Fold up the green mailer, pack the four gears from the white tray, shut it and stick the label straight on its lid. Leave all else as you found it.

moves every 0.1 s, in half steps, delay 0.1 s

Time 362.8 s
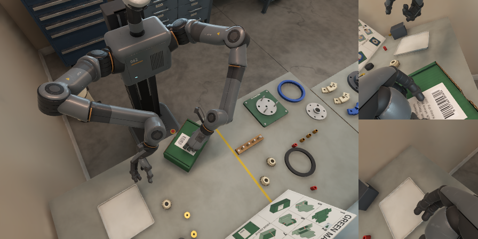C562 R469708292521555419421559519055t517511624i527583625m506583625r487541566e400640342 L516734339479597515553498585017t517477623i526430625m506456575r487460567e565646425

L486484508
L479484512
L474490516
L474498516
L477506513
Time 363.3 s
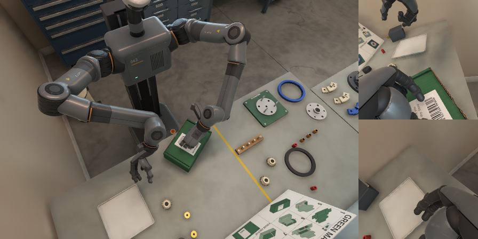C562 R469707292521555419421559519055t517511624i527583625m506583625r487541566e400640342 L511731343479597515553498585017t517477624i526431625m506456575r487460567e565643427

L485512510
L490514506
L495516504
L499514503
L503512501
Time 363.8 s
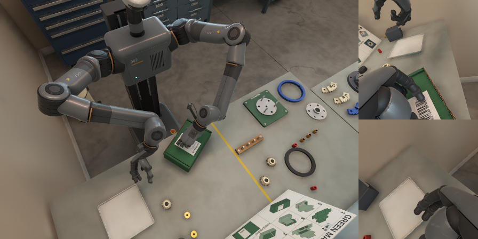C562 R470708292521555419421559519055t517511624i527583625m506583625r487541566e400640342 L508734344479597515553498585017t517477624i526431625m506456575r487460567e565643426

L503514501
L501516502
Lt499500500
Li500499500
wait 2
L501506502t499497500i500503500
L501496502t500488497i499512497m500500498r500500498
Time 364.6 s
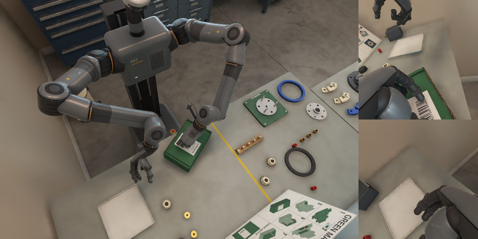C562 R469707292521555419421559519055t517511624i527583625m506583625r487541566e400640342 L508734344479597515553498585017t518477623i526431625m506456575r487460567e564644426

L500490500t502475493i498524492m500500497r500500497
L499484498t504465486i497532484m500500497r500500497
L498484501t503472488i498524487m500500497r500500497
L498488501t499511505i501490506m500500503r500500503
L500494500t501509504i501492505m500500503r500500503
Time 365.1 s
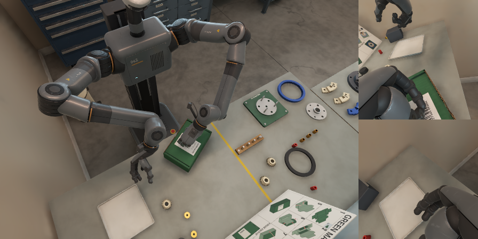C562 R470708292521555419421558519055t517511624i527583625m506583625r487541566e400640342 L508731344479597515553498585000t516457619i524450619m506456571r487460563e564642427

Lt502497500i500503500m500501500r500499500
Lt500502501i500498501m500500501r500500501
L500502500t501493498i500506498m500500499r500501500
L501508502t499505502i500495502m500500502r500501502
L501514502t501497499i500503499m500500501r500499500
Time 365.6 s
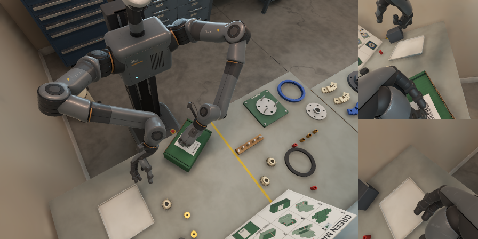C562 R470708292521555419421558519055t517511624i527583625m506583625r487541566e400640342 L508731344479597515553498585000t517461622i524445623m506456574r487460566e564642427

L500516500t499505502i500496502r500500501
L500516500t501497499i500503499m500500499r500500499
L500514500t499504501i500496501m500500501r500500501
L501512502t500503501i500497501m500500501
L501512502m500500501
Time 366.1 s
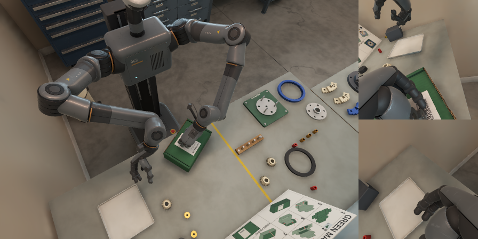C562 R470708292521555419421558519055t517511624i527583625m506583625r487541566e400640342 L508734344479597515553498585000t518462622i524446623m506456574r487460566e565644426

Lt499504502
L502502499t499505502
L506492498
L510486494t498505501
L517482489t499501500
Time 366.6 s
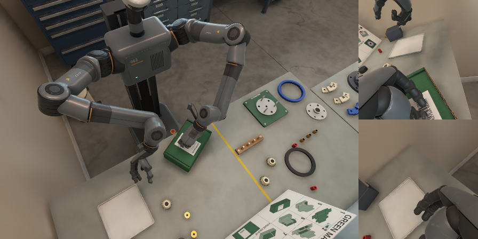C562 R470708292521555419421558519055t517511624i527583625m506583625r487541566e400640342 L509734344479597515553498585000t517465624i524442625m506456575r487460567e565643426

L523488487t500499499
L526496484
L523506487
L517512489
L510514494
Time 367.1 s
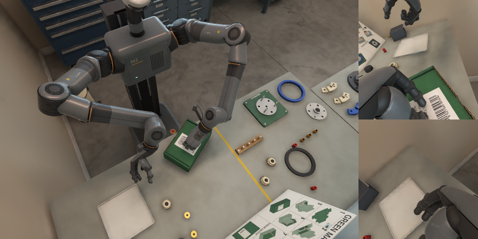C562 R470708292521555419421559519055t517511624i527583625m506583625r487541566e400640342 L515732341479597515553498585000t517466623i524442625m506456575r487460567e565644426

L506514498
L504514500
L503516501
L503516501
L503514501t499500501
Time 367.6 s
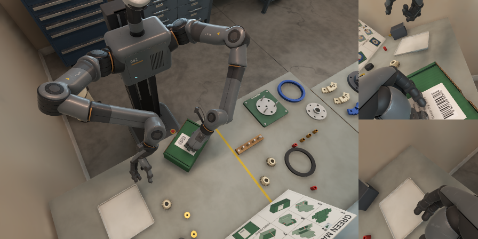C562 R469707292521555419421559519055t517511624i527583625m506583625r487541566e400640342 L516734340479597515552499585000t518465623i524442625m506456575r487460567e565646425

L504506499t498500501
L505496496t499499500i500503499m500500499r500500499
L512488491t498501500i500501500m500499500r500500499
L517484489i500499500m500499500r500501500
L523488487m500500501r500500501
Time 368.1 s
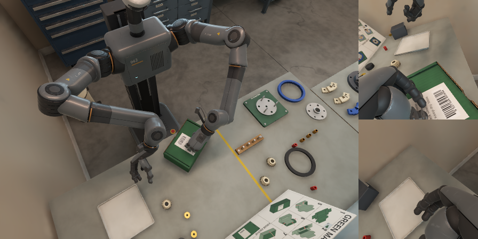C562 R470708292521555419421558519055t517511624i527583625m506583625r487541566e400640342 L518733339479597515553498585000t517464623i524444624m506456575r487460566e565646425

L527496486i500499500
L523506487
L519512488m500500499
L512514493
L506514498
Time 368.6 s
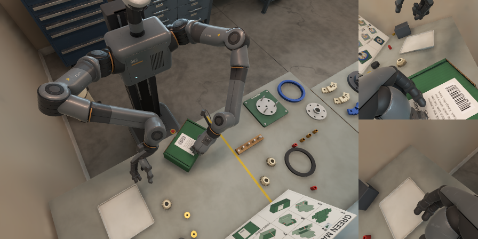C562 R470708292521555419421558519055t517511624i527583625m506583625r487541566e400640342 L524732335479597515553498585000t517465624i524442625m506456575r487460567e565648425

L502514499r500500499
L503518501
hold
hold
L500518500
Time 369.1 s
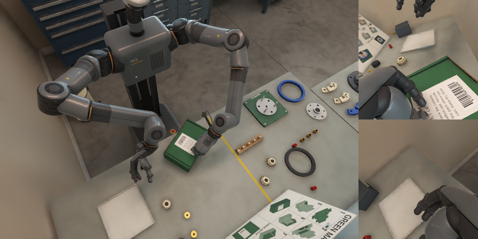C562 R469707292521555419421559519055t517511624i527583625m506583625r487541566e400640342 L525733335479597515552499585000t518465623i524442625m506456575r487460566e565649424

hold
Lt497501500
hold
L501516502
L501506502t497501501
L500492504t497501501
L499478509t497502501
L498466518t499503500i500498500
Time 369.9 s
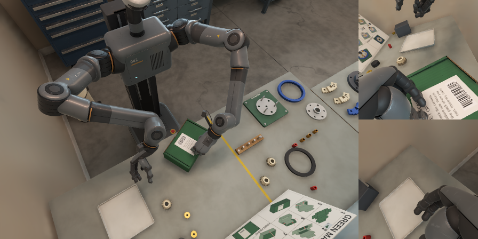C562 R469708292521555419421558519055t517511624i527583625m506583625r487541566e400640342 L524733335479597515553498585000t516465624i524442625m506456575r487460566e565648424

L497462531t501502499
L495464543i500498500
L494474556t501503500i500496500
L491482566t501503500
L487490573t501505500i501495500
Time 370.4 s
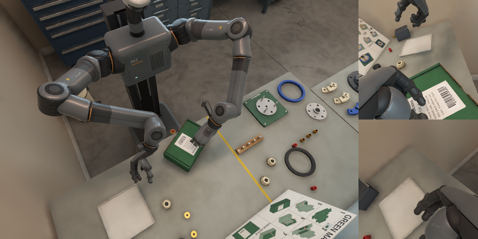C562 R469708292521555419421559519055t517511624i527583625m506583625r487541566e400640342 L524724344479597514553498585004t516468623i525439625m506456575r487460566e568641434

L487494578t500503500i500497500
L485496579t500505500i500495500
L486496574e516502564
L489498545
L498500516503500501500
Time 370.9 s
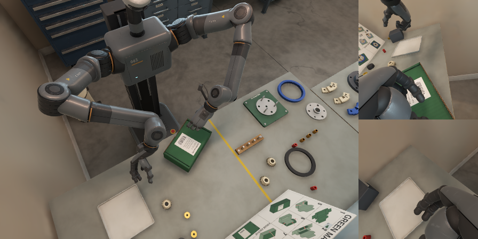C562 R470708292521555419421559519055t517511624i527583625m506583625r487541566e400640342 L520723364480597514553499585014t517474623i525433625m506456575r487460566e572637451

hold
hold
hold
hold
hold
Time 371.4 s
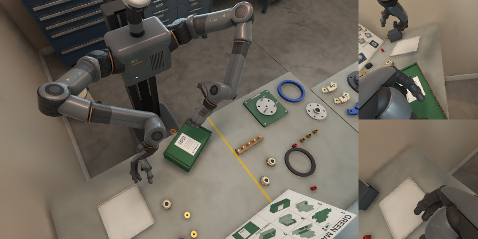C562 R470708292521555419421558519055t517511624i527583625m506583625r487541566e400640342 L520723366479597515553498585015t517475623i525432625m506456575r487460566e572638452

L501500502
hold
hold
L500498500
hold
L487504499497496499500t500501500
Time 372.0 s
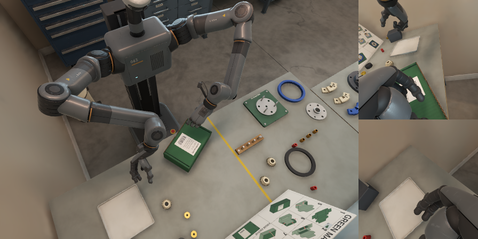C562 R470708292521555419421558519055t517511624i527583625m506583625r487541566e400640342 L520722366479597515553498585015t517475623i525432625m506456575r487460566e572638453

L461510500495488493500
L444516498494482490500i500499500
L439520498491480488500
L448524499492482490500
L461530498495488493500
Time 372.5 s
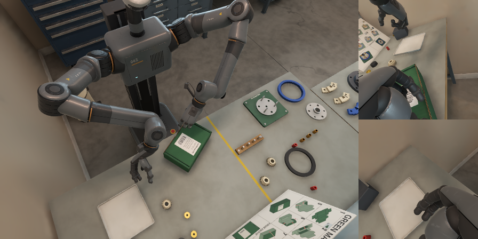C562 R470708292521555419421558519055t517511624i527583625m506583625r487541566e400640341 L508726366484598508541499591016t516476623i526431625m506456575r487460566e567631446

L473536496
L483540494
L492538495498500501500
L500534496
L508528493
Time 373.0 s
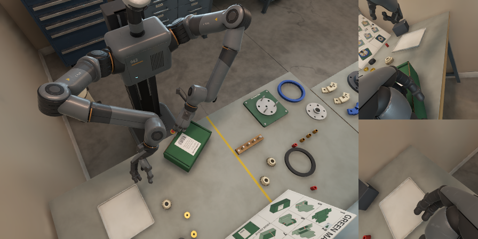C562 R470708292521555419421558519055t517511624i527583625m506583625r487541566e400640342 L503736365486599506538500593016t516476623i526431625m506456575r487460566e561629435

L514520491
L517512489
L521506488
L525506486
L527504486
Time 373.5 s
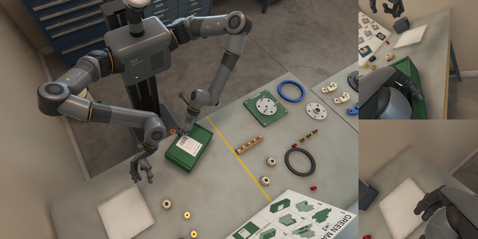C562 R469708292521555419421559519055t517511624i527583625m506583625r487541566e400640342 L507740362486599505538500593016t517476623i526431625m506456575r487460566e564634433

L526502484
L524502484
L519502488
hold
hold
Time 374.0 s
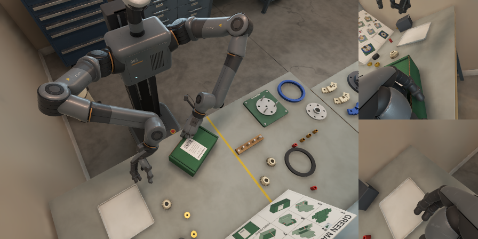C562 R470708292521555419421559519055t517511624i527583625m506583625r487541566e400640342 L513741358486599505538501593016t517476623i526431625m506456575r487460566e567639436

L500500500i500500501
hold
Rt500498500i500502500m500502500 L496494501
R500498500 L491482505
R500496500t500497500i500503500m500503500 L488468509
R500494500 L491458510i500500499
R500494500t500496500i500503500m500504500 L497452510t500501500
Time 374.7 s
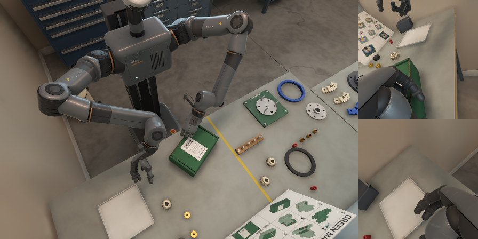C562 R470707292521555419421558519059t517509624i527585625m506585624r487541566e400640342 L512737359486599505538501593016t517476623i526431626m506456575r487460566e566635437

R501496502m500503500 L506450510
R501496502t500496500i500504500m500504500 L516454509t500503500i500497500
R500496500 L527462509
R500494500t500496500i500504500m500503500 L537470512t500505500i500495500e515506546
L544476513
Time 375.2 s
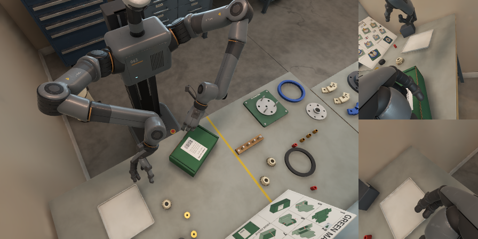C562 R470706292521555419421559519068t516504624i527589625m506590625r487541566e399640342 L514725362486599505538501593020t517479623i526429625m506456575r487460566e566629446

R500496500t500496500i500503500m500504500 L547480512t500505500i500495500
R500496500m500503500 L547480512503500501500t500504500
R500496500t500497500i500503500m500504500 L545480511t500505500i500496500
R500496500i500503500 L545480511t500504500i500496500e513520540
R500496500t501497500i500504500m500504500 L545480511500500500500t500504500i500496500e514526542
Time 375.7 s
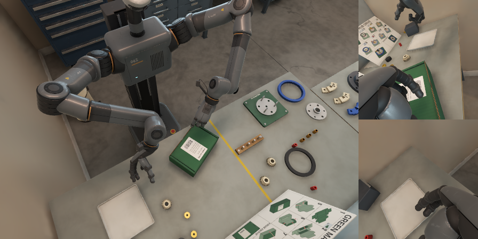C562 R470705292521555419421558519078t516499624i528593625m506594625r487541566e399640342 L527719365485599506538500593029t516485623i526423625m506456575r487460566e570632458

R500496500 L547480512t500504500i500496500e513526540
R500496500t500496500i500503500m500503500 L547480512t500504500i500496500e510522537
R500496500i500502500m500502500 L546480513t500505500i500495500e508522533
R498496501t500496500i500503500m500503500 L545480511e505518530
R500496500 L547480510t500505500i500495500
